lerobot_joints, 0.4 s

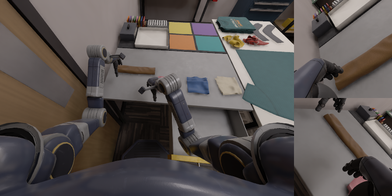R joints -8 18 -21 114 1 -94 13, 437 -28 856, -2 4 -100, 95 31 0, 96, tips 15 -9 124, 21 102 125, 4 102 125, -12 103 122, -28 102 104. L joints 11 41 -13 80 12 -83 0, 620 196 865, -1 -4 -100, -100 8 0, 96, tips 15 9 124, 21 -102 125, 4 -102 125, -12 -103 122, -28 -102 104. Torso joints 526. Base. Head 0 60. Camera 100 1 1370, 50 0 -87, 0 -100 0
{"right_j1.pos": -7.8, "right_j2.pos": 18.1, "right_j3.pos": -21.2, "right_j4.pos": 113.5, "right_j5.pos": 0.9, "right_j6.pos": -93.8, "right_j7.pos": 13.2, "right_grip.pos": 100, "right_thumb_x.pos": 14.7, "right_thumb_y.pos": -8.9, "right_thumb_z.pos": 123.9, "right_index_x.pos": 21.3, "right_index_y.pos": 102.0, "right_index_z.pos": 125.1, "right_middle_x.pos": 4.2, "right_middle_y.pos": 102.0, "right_middle_z.pos": 125.0, "right_ring_x.pos": -12.3, "right_ring_y.pos": 102.8, "right_ring_z.pos": 121.5, "right_little_x.pos": -28.4, "right_little_y.pos": 101.7, "right_little_z.pos": 103.8, "left_j1.pos": 10.6, "left_j2.pos": 40.9, "left_j3.pos": -12.7, "left_j4.pos": 80.0, "left_j5.pos": 11.7, "left_j6.pos": -83.0, "left_j7.pos": 0.5, "left_grip.pos": 100, "left_thumb_x.pos": 15.0, "left_thumb_y.pos": 8.9, "left_thumb_z.pos": 124.0, "left_index_x.pos": 20.9, "left_index_y.pos": -102.4, "left_index_z.pos": 125.4, "left_middle_x.pos": 3.8, "left_middle_y.pos": -102.2, "left_middle_z.pos": 125.3, "left_ring_x.pos": -12.1, "left_ring_y.pos": -102.8, "left_ring_z.pos": 121.7, "left_little_x.pos": -27.8, "left_little_y.pos": -101.6, "left_little_z.pos": 103.7, "t1.pos": 526.3, "forward.pos": 0.0, "left.pos": 0.0, "turn_left.pos": 0.0, "pan.pos": 0.1, "tilt.pos": 60.0}

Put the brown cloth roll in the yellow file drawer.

{"right_j1.pos": -11.3, "right_j2.pos": 31.7, "right_j3.pos": -19.0, "right_j4.pos": 96.6, "right_j5.pos": -2.3, "right_j6.pos": -91.2, "right_j7.pos": 24.2, "right_grip.pos": 100, "right_thumb_x.pos": 14.8, "right_thumb_y.pos": -8.9, "right_thumb_z.pos": 123.9, "right_index_x.pos": 21.4, "right_index_y.pos": 102.7, "right_index_z.pos": 125.2, "right_middle_x.pos": 4.3, "right_middle_y.pos": 102.0, "right_middle_z.pos": 125.8, "right_ring_x.pos": -12.3, "right_ring_y.pos": 102.4, "right_ring_z.pos": 121.1, "right_little_x.pos": -28.4, "right_little_y.pos": 101.8, "right_little_z.pos": 104.0, "left_j1.pos": 10.0, "left_j2.pos": 43.5, "left_j3.pos": -12.1, "left_j4.pos": 74.3, "left_j5.pos": 12.7, "left_j6.pos": -79.8, "left_j7.pos": 0.0, "left_grip.pos": 100, "left_thumb_x.pos": 14.9, "left_thumb_y.pos": 9.0, "left_thumb_z.pos": 124.4, "left_index_x.pos": 20.9, "left_index_y.pos": -102.8, "left_index_z.pos": 125.5, "left_middle_x.pos": 3.7, "left_middle_y.pos": -102.0, "left_middle_z.pos": 125.3, "left_ring_x.pos": -12.1, "left_ring_y.pos": -102.8, "left_ring_z.pos": 121.6, "left_little_x.pos": -27.7, "left_little_y.pos": -101.9, "left_little_z.pos": 104.1, "t1.pos": 526.3, "forward.pos": 0.0, "left.pos": 0.0, "turn_left.pos": 0.0, "pan.pos": 0.2, "tilt.pos": 60.0}
